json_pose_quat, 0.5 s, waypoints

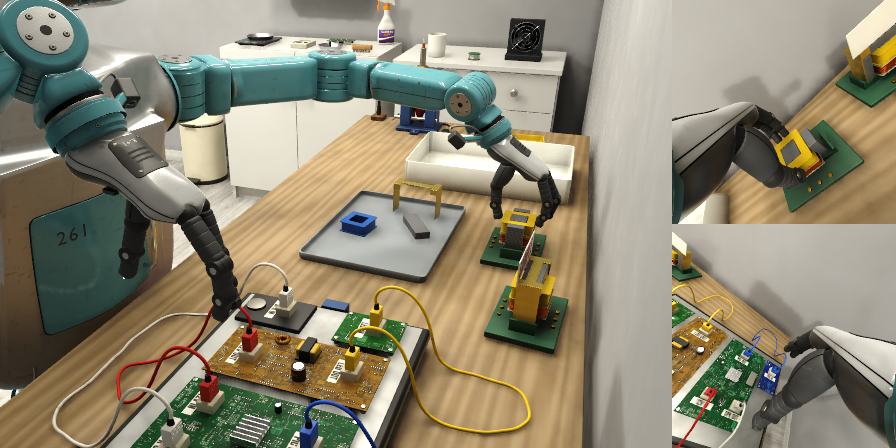R 488 -172 235, 0 0 -100, 100 0 0, 96, tips 15 -12 123, 21 106 124, 4 106 125. L 644 487 73, 1 0 -100, -99 -12 -1, 55, tips 15 -12 124, 22 -82 125, 4 -82 125. Base. Camera 848 -512 516, -45 79 -43, 87 49 0
{"right": {"position": [0.488, -0.172, 0.235], "rotation": [0.000, -0.707, -0.707, 0.000], "gripper": 0.096, "thumb": [0.015, -0.012, 0.123], "index": [0.021, 0.106, 0.124], "middle": [0.004, 0.106, 0.125]}, "left": {"position": [0.644, 0.487, 0.073], "rotation": [0.004, -0.747, 0.665, -0.001], "gripper": 0.055, "thumb": [0.015, -0.012, 0.124], "index": [0.022, -0.082, 0.125], "middle": [0.004, -0.082, 0.125]}, "base": [0.000, 0.000, 0.000]}

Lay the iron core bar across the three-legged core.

{"left": {"position": [0.568, 0.484, 0.096], "rotation": [0.000, -0.819, 0.573, 0.002], "gripper": 0.050, "thumb": [0.015, -0.017, 0.124], "index": [0.021, -0.077, 0.125], "middle": [0.004, -0.077, 0.125]}}
